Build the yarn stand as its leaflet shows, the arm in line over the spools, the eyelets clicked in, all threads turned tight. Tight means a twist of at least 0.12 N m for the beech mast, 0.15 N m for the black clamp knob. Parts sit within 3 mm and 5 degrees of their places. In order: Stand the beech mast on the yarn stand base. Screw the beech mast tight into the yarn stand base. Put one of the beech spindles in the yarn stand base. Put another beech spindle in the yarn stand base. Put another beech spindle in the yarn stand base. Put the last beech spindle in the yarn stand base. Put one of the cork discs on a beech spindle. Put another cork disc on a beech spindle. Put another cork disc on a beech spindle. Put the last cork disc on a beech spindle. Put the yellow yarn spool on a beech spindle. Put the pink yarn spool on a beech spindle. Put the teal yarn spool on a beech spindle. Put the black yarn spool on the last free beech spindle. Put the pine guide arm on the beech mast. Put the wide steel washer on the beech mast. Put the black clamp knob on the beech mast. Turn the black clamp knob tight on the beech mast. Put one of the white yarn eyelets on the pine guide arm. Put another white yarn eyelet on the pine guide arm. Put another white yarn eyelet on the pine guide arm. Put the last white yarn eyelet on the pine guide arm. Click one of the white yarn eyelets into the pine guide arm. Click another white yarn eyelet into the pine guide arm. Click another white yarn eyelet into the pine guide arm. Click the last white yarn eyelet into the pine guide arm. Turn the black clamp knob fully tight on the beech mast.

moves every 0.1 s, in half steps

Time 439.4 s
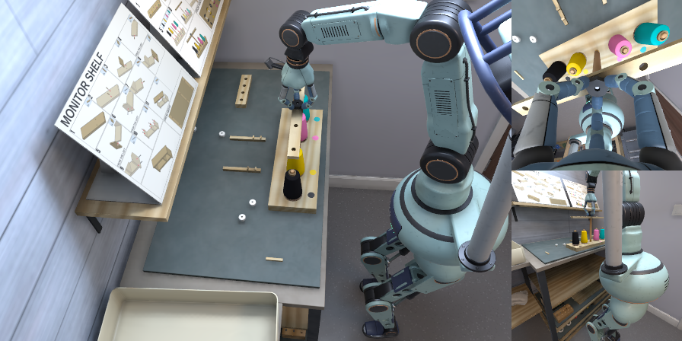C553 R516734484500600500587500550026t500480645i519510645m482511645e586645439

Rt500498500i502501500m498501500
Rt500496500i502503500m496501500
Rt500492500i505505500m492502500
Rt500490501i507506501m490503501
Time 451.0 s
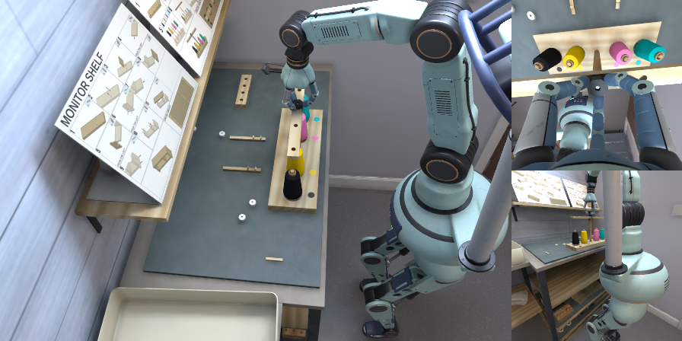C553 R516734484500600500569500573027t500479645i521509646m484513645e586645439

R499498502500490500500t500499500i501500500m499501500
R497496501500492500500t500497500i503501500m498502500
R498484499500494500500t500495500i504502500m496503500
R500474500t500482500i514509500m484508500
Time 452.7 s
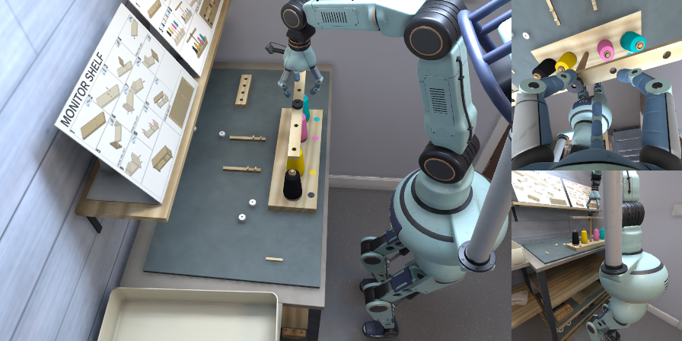C553 R518728496500600499584500554067t500458647i536521646m464521647e584646443

R510506545500538500500
R509506546503536499500
R509504546503536499500
R509506546503538499500
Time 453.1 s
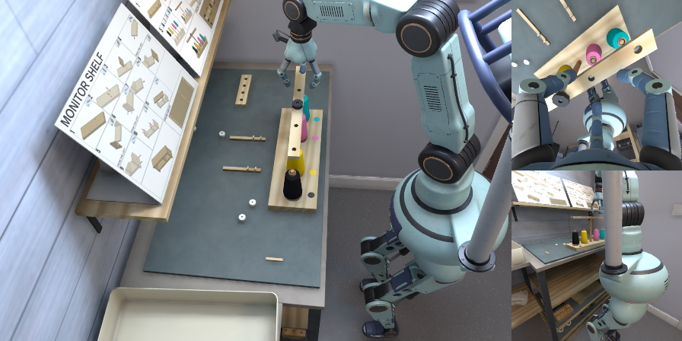C553 R520729506501600500596500528067t500458647i536521646m464521647e581648447

R511506547502538501500
R511504547502536501500
R510504545500536500500
R508506544500536500500
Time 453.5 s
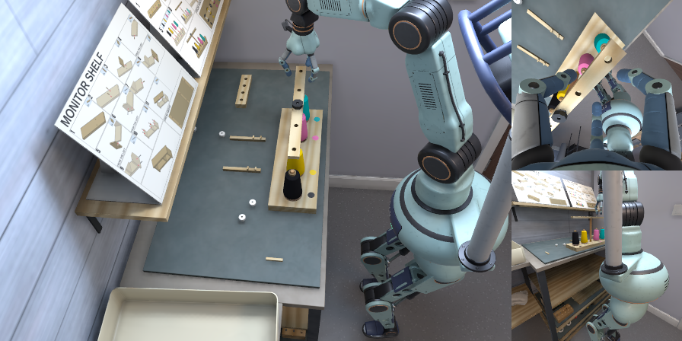C553 R522731517500600500600500500067t500458647i536521646m464521647e579650453

R508508535500528500500
R505510522500518500500
R502506510500508500500
hold
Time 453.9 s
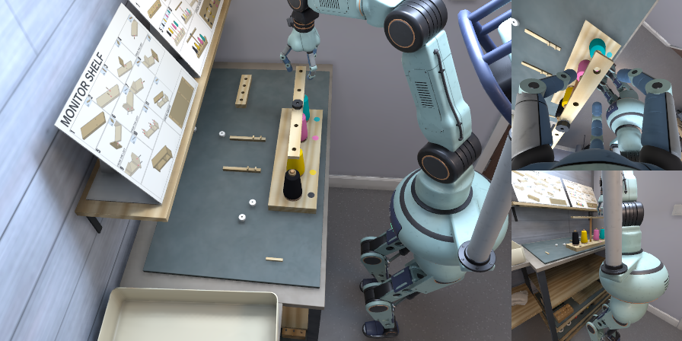C553 R523732521501600500599499488067t500458647i536521646m464521647e578651456

hold
R499514502
R500528504
R499530502
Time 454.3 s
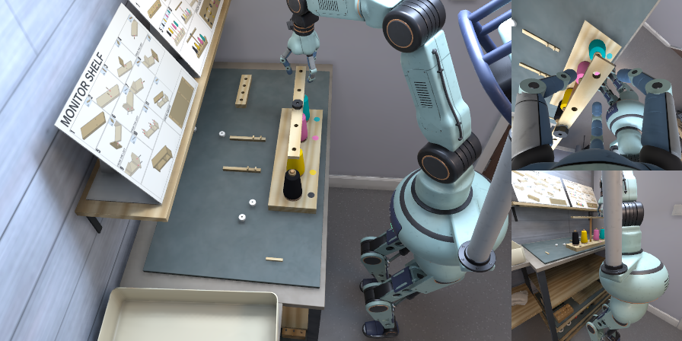C553 R523736521501600500599499488067t500458647i536521646m464521647e577652457

R500524500
R500514500
hold
R500500500500502500500
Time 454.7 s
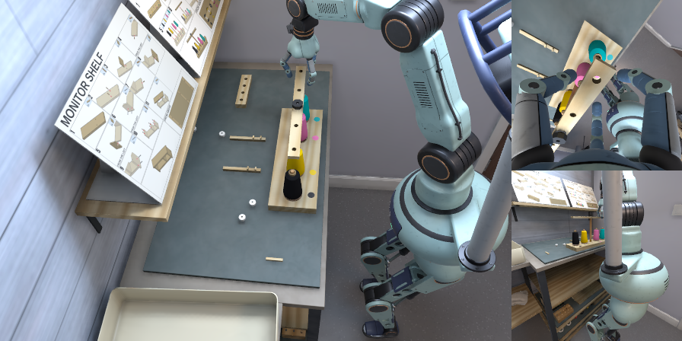C553 R522738521501600500599499488067t500458647i536521646m464521647e576652458

hold
hold
Rt500506500i495497500m505497500
Rt500512500i490494500m510494500
Rt500512500i490494500m510494500
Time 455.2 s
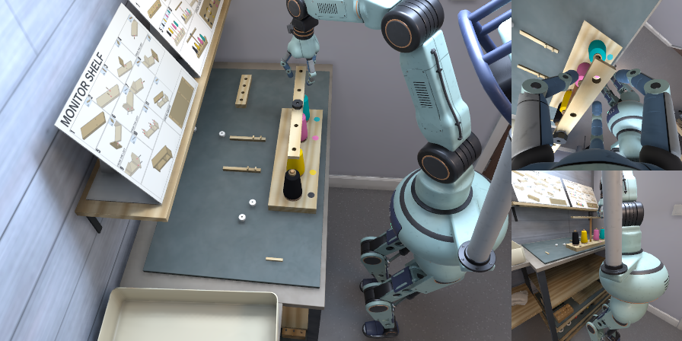C553 R522738521501600500599499487058t500463647i533519647m468519647e576652458

Rt500507500m506496500
Rt500507498i491495497m509494497
Rt500516494i480489491m520488491
Rt500525488i471483483m529483482
